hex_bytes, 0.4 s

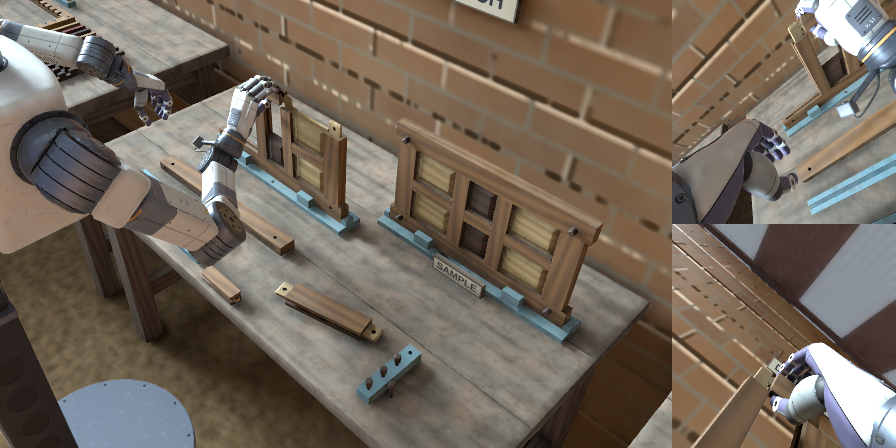R -157 829 1421, 68 -1 74, -11 -99 9, 22, tips 15 27 124, 22 64 126, 4 63 125, -13 60 121, -27 61 109. L -437 904 1417, 0 100 0, -72 0 -70, 29, tips 15 -25 124, 20 -68 125, 4 -69 126, -12 -69 122, -27 -71 109. Base. Camera 1098, 0 66 75, 100 -1 0

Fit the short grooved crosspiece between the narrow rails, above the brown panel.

80A77E8047E681A814EC6800800800800800800800800800800800800800800800800800800800800800B3A800800800800800800800800800800800800800800800800800800
